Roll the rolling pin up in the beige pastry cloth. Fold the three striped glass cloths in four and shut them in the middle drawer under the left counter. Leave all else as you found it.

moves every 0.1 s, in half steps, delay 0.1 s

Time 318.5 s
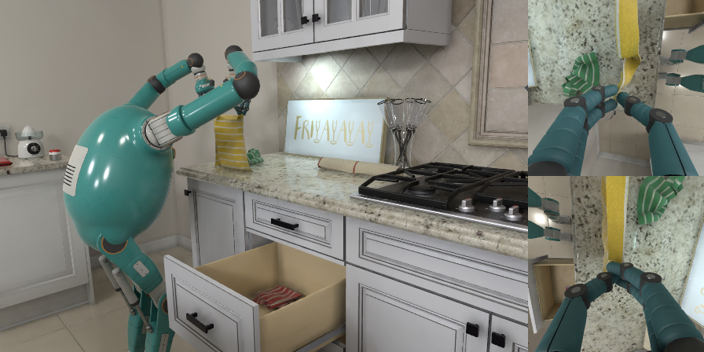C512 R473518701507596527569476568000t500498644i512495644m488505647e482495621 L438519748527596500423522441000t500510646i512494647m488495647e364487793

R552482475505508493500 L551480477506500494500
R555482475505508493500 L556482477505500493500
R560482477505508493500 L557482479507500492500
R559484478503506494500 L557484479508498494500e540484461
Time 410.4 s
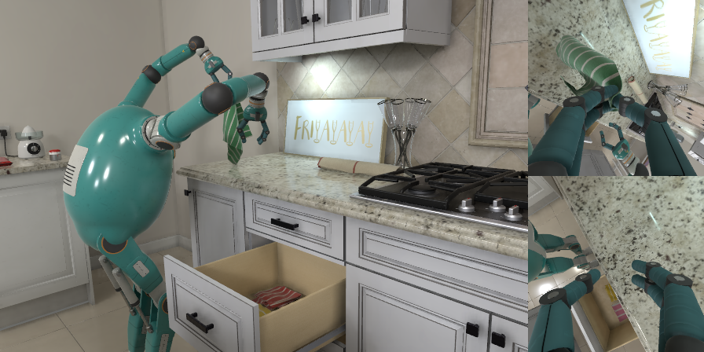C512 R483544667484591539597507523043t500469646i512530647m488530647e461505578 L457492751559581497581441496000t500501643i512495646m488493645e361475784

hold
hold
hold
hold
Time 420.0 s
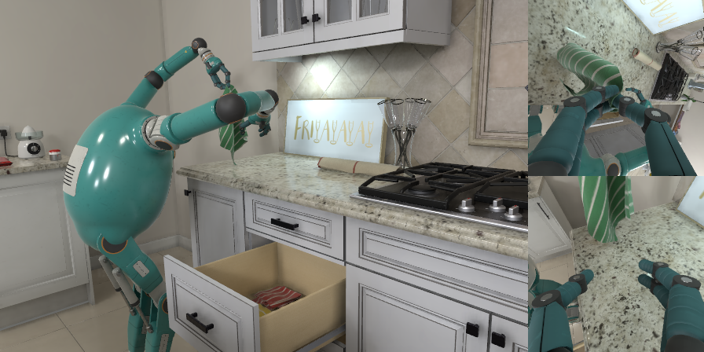C512 R483540697470555578594502535063t500459646i512539647m488540647e471513584 L455492752553580473566441454000t500501643i512496646m488493645e362482790

R491502552520500508500 L498500501502518499500m500517492
R490502553519500506500e523522526 L498500501502518499500
R489500556521500505500e525524530 L498500501503520501500
R488500554521500505500e523532531 L498500501502520499500
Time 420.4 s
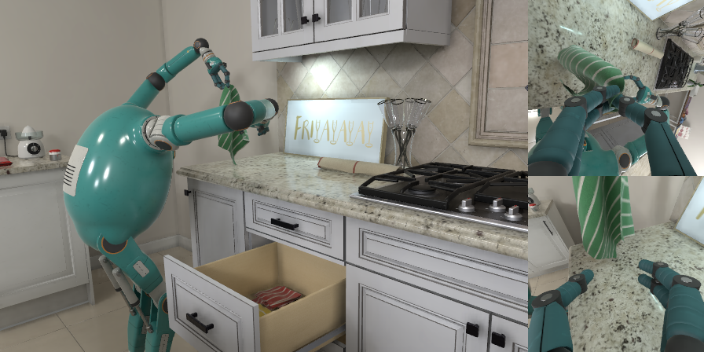C512 R482540707467543584593502535063t500459646i512539647m488540647e476519590 L455492752550580467559441445000t500500643i512497646m488493645e364484790

R489502551519500506500e524538533 L497498499504518498500
R489506544514500504500 L498504501502514499500
R492502536511500503500 L498498501502512499500
R493502526508500503500 L498500501500508500500
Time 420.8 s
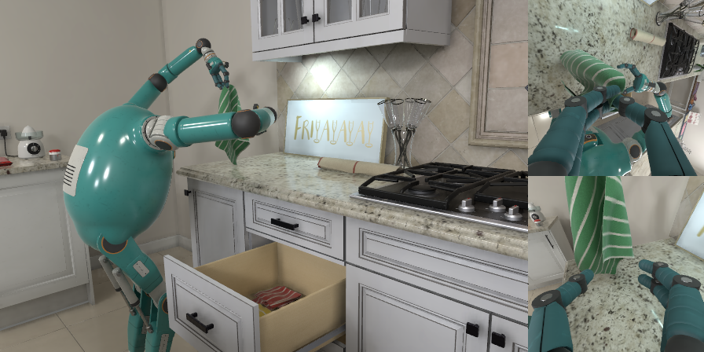C512 R479540720465529589593500536063t500459646i512539647m488540647e481526596 L454492752545581462550442436000t500500643i512497646m488493645e366485790

R496502518505500502500 L500500500500504500500
R498500510
R499500503503500501500
L500500500500502500500
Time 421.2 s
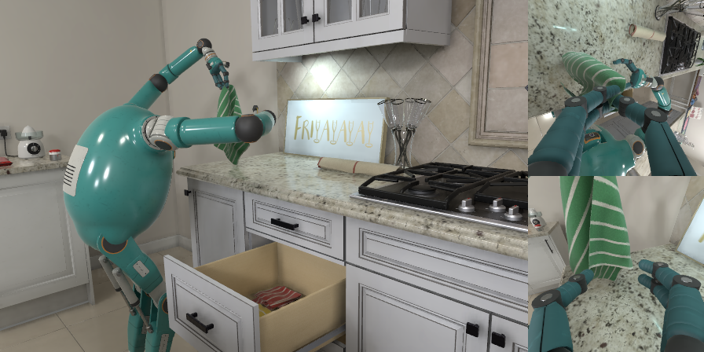C512 R478540725465525590593500536063t500459646i512539647m488540647e483530599 L454492752544581460547442434000t500500643i512497646m488493645e366485790

hold
hold
hold
hold
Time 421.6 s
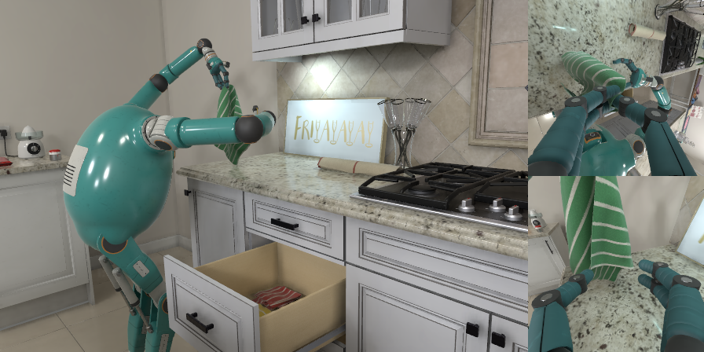C512 R478540725465524590593500536063t500459646i512539647m488540647e483530599 L454492752543581460547442433000t500500643i512497645m488493645e367485790

hold
hold
hold
hold
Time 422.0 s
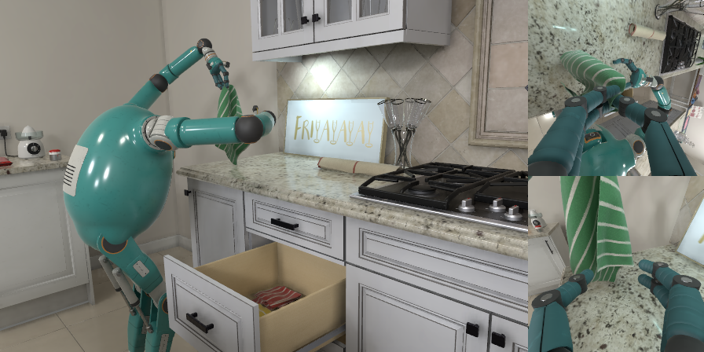C512 R478540725465524590593500536063t500459646i512539647m488540647e483530599 L454492752543581460547442433000t500500643i512497645m488493645e367485790

hold
hold
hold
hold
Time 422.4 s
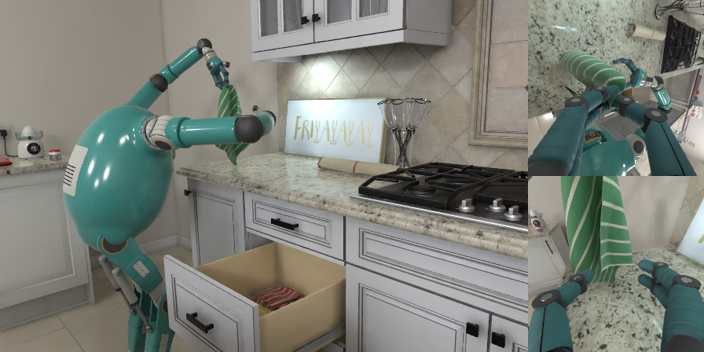C512 R478540725465524590593500536063t500459646i512539647m488540647e483530599 L454492752543581460547442433000t500500643i512497645m488493645e367485790

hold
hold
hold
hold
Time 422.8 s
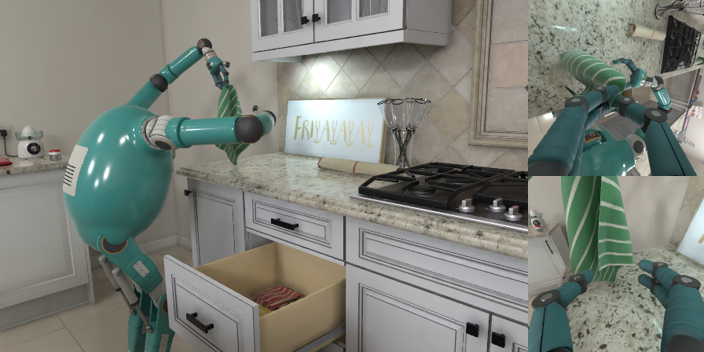C512 R478540725465524590593500536063t500459646i512539647m488540647e483530599 L454492752543581460547442433000t500500643i512497645m488493645e367485790

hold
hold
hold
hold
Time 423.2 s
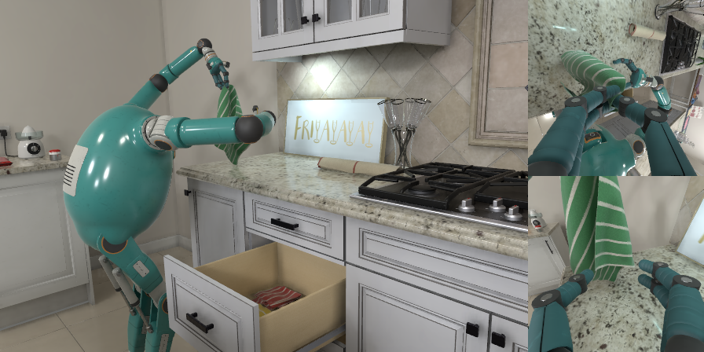C512 R478540725465524590593500536063t500459646i512539647m488540647e483530599 L454492752543581460547442433000t500500643i512497645m488493645e367485790

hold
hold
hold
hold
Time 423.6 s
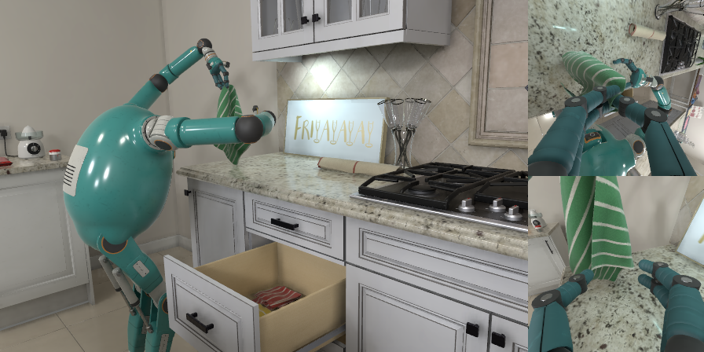C512 R478540725465524590593500536063t500459646i512539647m488540647e483530599 L454492752543581460547442433000t500500643i512497645m488493645e367485790

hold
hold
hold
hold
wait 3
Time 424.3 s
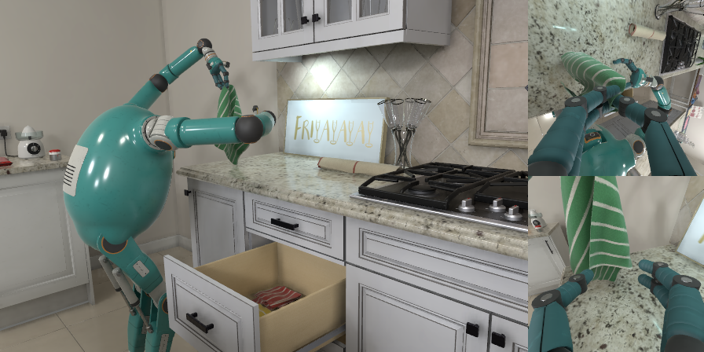C512 R478540725465524590593500536063t500459646i512539647m488540647e483530599 L454492752543581460547442433000t500500643i512497645m488493645e367485790

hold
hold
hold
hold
